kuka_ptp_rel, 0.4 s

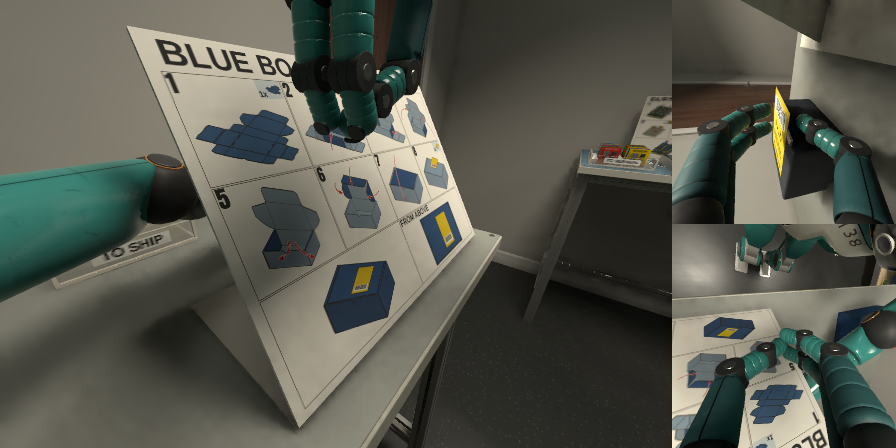R joints 79 86 -49 133 121 -75 -35, 298 -159 1065, -9 41 -91, -19 89 42, 0, tips 0 -5 144, 12 3 146, -12 5 146. L joints 71 -5 -40 39 104 -27 -70, 581 -289 929, 31 -92 -24, -8 23 -97, 27, tips 0 23 146, 12 -21 147, -12 -21 147. Torso joints 478. Base. Head -38 24. Camera 181 -57 1066, 72 -56 -41, -61 -79 0

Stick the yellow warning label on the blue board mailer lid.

R: PTP_REL {A1 -0.03, A2 0.05, A3 0.02, A4 0.02, A5 0.03, A6 0.01, A7 -0.04}
L: PTP_REL {A1 0.12, A2 -0.37, A3 -1.11, A4 0.29, A5 -1.39, A6 2.24, A7 2.47}
L: GRIP(24.5)
L: SET_thumb({thumb_x 0.0, thumb_y -2.5, thumb_z 0.0})
L: SET_index({index_x 0.0, index_y 2.1, index_z -0.1})
L: SET_middle({middle_x 0.0, middle_y 3.1, middle_z -0.3})
